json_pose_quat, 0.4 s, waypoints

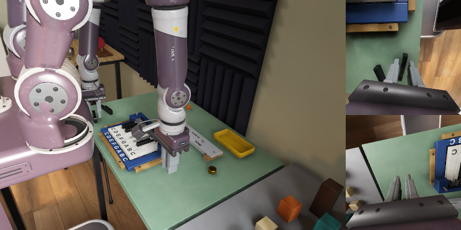R 304 -241 79, 0 0 -100, -1 100 0, 16. L 234 216 25, -1 0 -100, -98 20 1, 26. Base. Camera 16 -668 541, 48 71 -50, 84 -54 5
{"right": {"position": [0.304, -0.241, 0.079], "rotation": [0.001, 0.006, -1.000, -0.002], "gripper": 0.016}, "left": {"position": [0.234, 0.216, 0.025], "rotation": [0.003, 0.633, -0.774, -0.001], "gripper": 0.026}, "base": [0.000, 0.000, 0.000]}

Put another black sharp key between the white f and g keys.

{"left": {"position": [0.235, 0.216, 0.026], "rotation": [0.003, 0.629, -0.777, -0.002], "gripper": 0.005}}
